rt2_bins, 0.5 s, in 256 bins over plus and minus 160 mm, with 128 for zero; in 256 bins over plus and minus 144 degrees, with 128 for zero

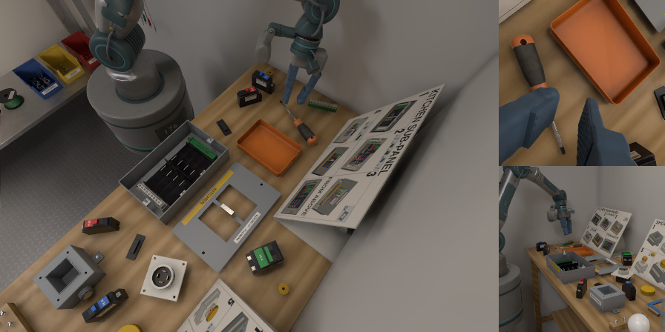R 522 208 121, 5 -33 -94, -83 -54 14, 24. Base. Camera 781 -261 713, -30 34 -89, 76 65 -1

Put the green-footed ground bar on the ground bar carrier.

0 149 197 127 126 125 178 187 128 128 128
